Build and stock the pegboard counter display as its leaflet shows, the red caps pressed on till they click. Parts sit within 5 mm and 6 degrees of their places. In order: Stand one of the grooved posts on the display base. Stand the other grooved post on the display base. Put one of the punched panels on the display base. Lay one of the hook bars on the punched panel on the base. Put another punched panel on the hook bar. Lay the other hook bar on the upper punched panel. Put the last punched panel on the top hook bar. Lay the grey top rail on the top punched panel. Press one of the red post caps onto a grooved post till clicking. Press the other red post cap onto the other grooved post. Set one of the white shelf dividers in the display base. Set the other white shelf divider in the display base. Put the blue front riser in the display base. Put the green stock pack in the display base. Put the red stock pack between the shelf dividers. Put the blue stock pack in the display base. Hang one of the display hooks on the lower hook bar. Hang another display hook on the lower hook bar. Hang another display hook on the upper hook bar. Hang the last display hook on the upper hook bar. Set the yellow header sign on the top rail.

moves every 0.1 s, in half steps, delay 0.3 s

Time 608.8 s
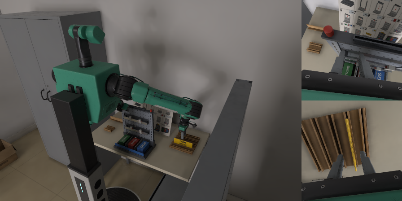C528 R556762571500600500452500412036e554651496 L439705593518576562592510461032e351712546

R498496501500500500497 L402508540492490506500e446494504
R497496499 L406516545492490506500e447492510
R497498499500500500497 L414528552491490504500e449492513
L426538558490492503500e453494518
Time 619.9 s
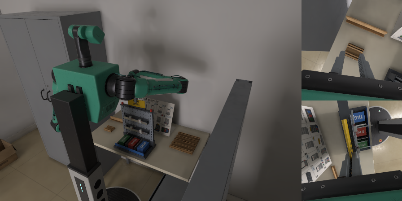C528 R463689591500599489451490413003e542635548 L388732638500589545596512476032e322707552

R499504494507500501500
R500504496505500502500
R502506495504500503500
R500506496
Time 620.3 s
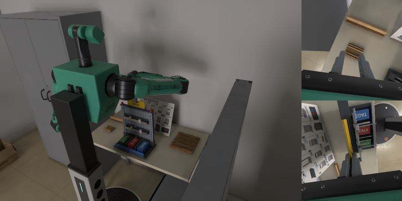C528 R463689590501600497451498413003e543636546 L388733638500589545596512476032e322707552

R501504497
hold
R499500498500500500500
hold
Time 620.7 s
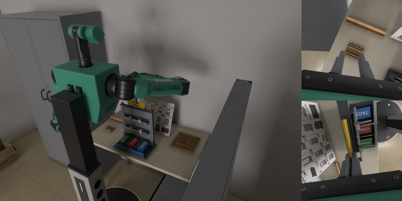C528 R463691589500600500451500413003e544637544 L388732638500589545596512476032e322707552

hold
R499500498500500500510
R499500498500500500506
hold
hold
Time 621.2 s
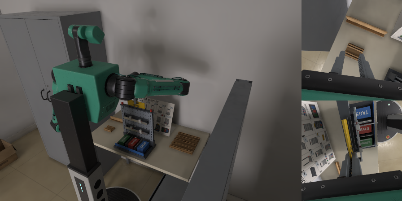C528 R463691589499600500451500413004e544637544 L388733638500589545596512476032e322707552

hold
hold
R498490496500500500503
R498476496
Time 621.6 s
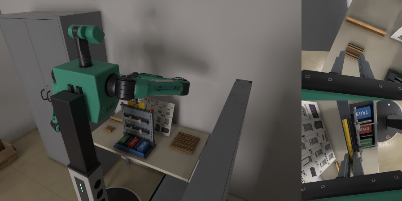C528 R463691589499600500451500413008e544637544 L388732638500589545596512476032e322707552

R501460497
R501448497e503466507
R510442493496504497500
R527444487491508495500
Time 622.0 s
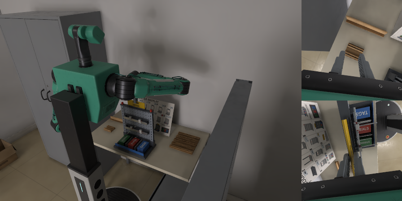C528 R463688589499600500451500413011e544636544 L388732638500589545596512476032e322707552

R552456479488514494500
R577476472482518491500
R593498467480520490500
R597514467480520490500e530484441
